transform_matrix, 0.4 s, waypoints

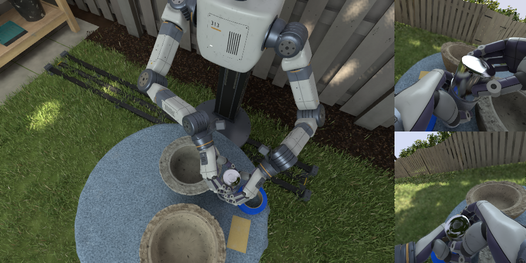R 571 247 185, -12 78 -62, 99 15 0, 52, tips 16 13 125, 21 79 126, 4 81 126, -13 78 122, -28 74 109. L 571 245 102, 24 -76 -60, -95 -30 0, 57, tips 16 -10 125, 20 -81 125, 3 -83 126, -13 -82 122, -28 -78 109. Base. Camera 823 250 898, -44 -23 -87, -48 88 1
right matrix: -0.097 0.988 -0.116 0.571 0.610 0.151 0.778 0.247 0.787 0.005 -0.617 0.185; gripper: 0.052; thumb: 0.016 0.013 0.125; index: 0.021 0.079 0.126; middle: 0.004 0.081 0.126; ring: -0.013 0.078 0.122; little: -0.028 0.074 0.109
left matrix: 0.180 -0.953 0.244 0.571 -0.575 -0.303 -0.760 0.245 0.798 -0.003 -0.603 0.102; gripper: 0.057; thumb: 0.016 -0.010 0.125; index: 0.020 -0.081 0.125; middle: 0.003 -0.083 0.126; ring: -0.013 -0.082 0.122; little: -0.028 -0.078 0.109
base: 0.000 0.000 0.000

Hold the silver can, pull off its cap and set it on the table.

right matrix: -0.091 0.989 -0.119 0.570 0.606 0.150 0.781 0.247 0.790 -0.001 -0.613 0.214; gripper: 0.037; thumb: 0.018 0.056 0.112; index: 0.020 0.059 0.122; middle: 0.005 0.056 0.120; ring: -0.012 0.072 0.121; little: -0.028 0.075 0.109
left matrix: 0.185 -0.952 0.243 0.570 -0.573 -0.306 -0.760 0.246 0.798 0.001 -0.602 0.103; gripper: 0.042; thumb: 0.017 -0.055 0.112; index: 0.020 -0.059 0.121; middle: 0.004 -0.062 0.121; ring: -0.012 -0.075 0.121; little: -0.027 -0.078 0.109
